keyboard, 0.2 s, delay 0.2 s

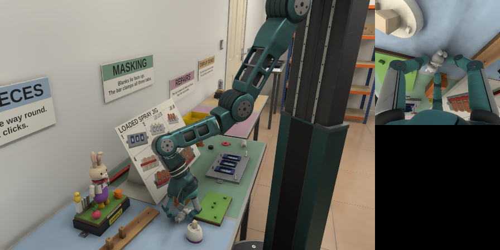R -16 578 729, -4 98 18, -84 -13 53, 42, tips 0 -30 152, 25 15 152, -25 14 153. Base. Camera 601, 0 36 93, 100 0 0

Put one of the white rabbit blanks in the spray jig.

> f3
